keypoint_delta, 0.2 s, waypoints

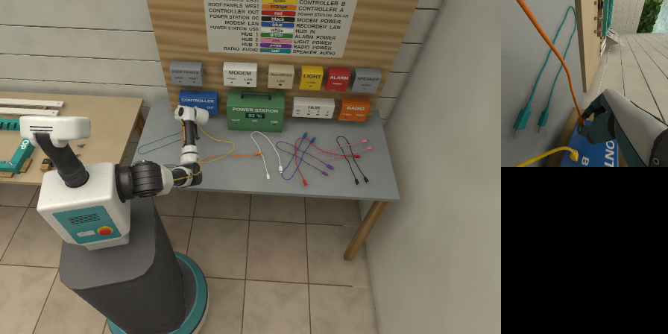R -323 1262 1284, 2 64 77, -100 0 3, 0, tips 14 37 124, 16 58 126, 7 45 63, -10 43 56, -22 42 51. Base. Camera 2168, 1 80 60, 100 -1 0

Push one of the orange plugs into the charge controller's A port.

R501500499500499500500500500t501509497i502490497m500501500r500500501l501499501 B500500500
